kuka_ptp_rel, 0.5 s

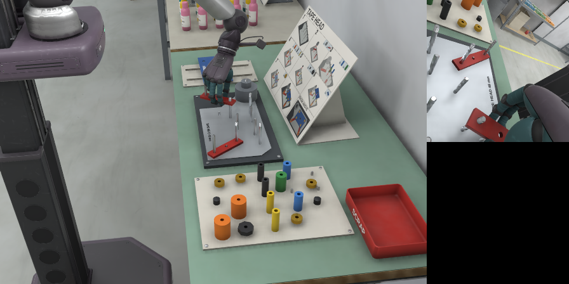R joints -51 85 -40 71 31 71 137, 470 155 73, -3 3 -100, -59 -81 -1, 23, tips 16 27 125, 25 64 126, 7 66 125, -10 43 56, -22 42 51. Torso joints 907. Base. Camera 330 -1174 845, 7 82 -57, 99 -11 -3

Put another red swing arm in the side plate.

PTP_REL {A1 0.71, A2 1.82, A3 0.63, A4 -1.81, A5 0.30, A6 -0.18, A7 0.42}
GRIP(7.2)
